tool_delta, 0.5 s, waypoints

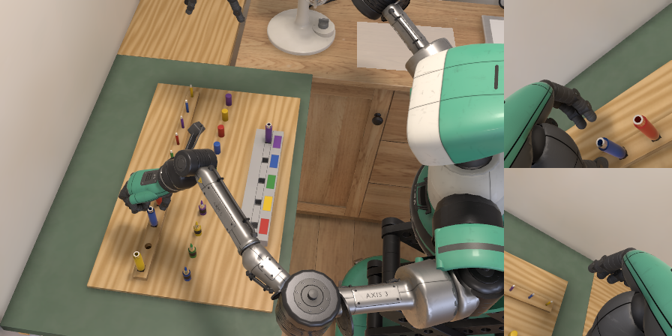R -83 781 1015, 0 100 -1, -96 0 28, 96, tips 15 -12 123, 21 106 124, 4 106 125, -13 107 122, -28 104 102. L -222 1009 666, -8 100 1, 99 8 -14, 42, tips 15 -18 125, 24 -75 125, 6 -75 126, -10 -40 66, -22 -39 60. Base. Camera 1121, 0 80 60, 100 0 0

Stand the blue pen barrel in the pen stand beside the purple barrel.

R500500500 L501501517501499501488t500494500i500505500m500506500r500500500l500500500 B500500500
